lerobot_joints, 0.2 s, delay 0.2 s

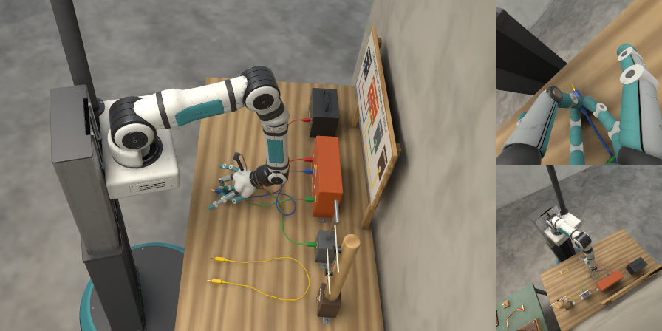R joints 0 73 100 21 56 4, 330 75 27, -69 31 -66, 60 -27 -75, 5, tips 0 -5 137, 90 -30 145, 12 6 142, -12 6 141, -96 -31 143. Torso joints 874. Base. Camera 85 -1006 1600, 18 59 -79, 97 -24 5
{"j1.pos": 0.4, "j2.pos": 72.7, "j3.pos": 99.6, "j4.pos": 21.4, "j5.pos": 56.0, "j6.pos": 3.7, "grip.pos": 3, "thumb_x.pos": 0.0, "thumb_y.pos": -4.6, "thumb_z.pos": 137.4, "index_x.pos": 90.4, "index_y.pos": -29.7, "index_z.pos": 144.7, "middle_x.pos": 11.8, "middle_y.pos": 5.5, "middle_z.pos": 141.7, "ring_x.pos": -12.3, "ring_y.pos": 5.9, "ring_z.pos": 141.5, "little_x.pos": -95.7, "little_y.pos": -31.2, "little_z.pos": 142.8, "t1.pos": 874.1, "forward.pos": 0.0, "left.pos": 0.0, "turn_left.pos": 0.0}

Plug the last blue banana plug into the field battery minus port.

{"j1.pos": 0.3, "j2.pos": 67.8, "j3.pos": 103.6, "j4.pos": 21.2, "j5.pos": 56.9, "j6.pos": 4.1, "grip.pos": 0, "thumb_x.pos": 0.0, "thumb_y.pos": -3.7, "thumb_z.pos": 136.9, "index_x.pos": 89.4, "index_y.pos": -29.0, "index_z.pos": 145.2, "middle_x.pos": 1.7, "middle_y.pos": 2.5, "middle_z.pos": 136.7, "ring_x.pos": -2.5, "ring_y.pos": 3.3, "ring_z.pos": 137.2, "little_x.pos": -99.5, "little_y.pos": -32.5, "little_z.pos": 140.3, "t1.pos": 874.2, "forward.pos": -0.1, "left.pos": 0.0, "turn_left.pos": 0.0}
